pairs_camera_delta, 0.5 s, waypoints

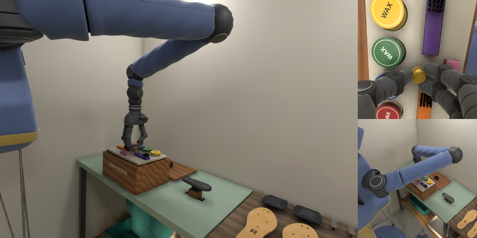R -218 135 933, -3 99 13, -66 8 -75, 11, tips 0 -19 176, 15 17 178, -15 13 177. Base. Camera 421, 7 -99 -11

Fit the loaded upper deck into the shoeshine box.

position x=+0 y=+9 z=+1 rotation rx=+0.1 ry=+0.0 rz=+0.0 grip=-11 thumb thumb_x=+0 thumb_y=+23 thumb_z=-10 index index_x=+0 index_y=-22 index_z=-10 middle middle_x=+0 middle_y=-13 middle_z=-5 | base forward=+0 left=+0 turn_left=+0.0
